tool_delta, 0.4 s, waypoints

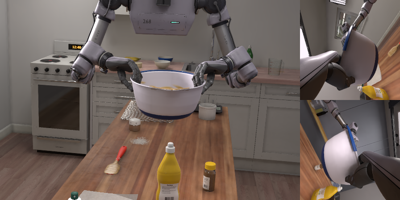R -46 352 1588, 34 72 -60, 92 -40 3, 0, tips 16 41 124, 21 53 124, 5 55 125, -12 60 122, -32 65 109. L 198 352 1598, -28 72 -63, 92 39 3, 0, tips 15 -39 124, 21 -51 124, 5 -52 125, -12 -56 121, -31 -60 109. Base. Camera 693, 1 24 97, 100 -4 0

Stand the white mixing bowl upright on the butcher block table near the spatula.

R541487502499498499501t504526488i499482491m500492496r499497499l496499500 L541512502501498499500t505472486i499509496m500512493r501508496l499502500 B500500500
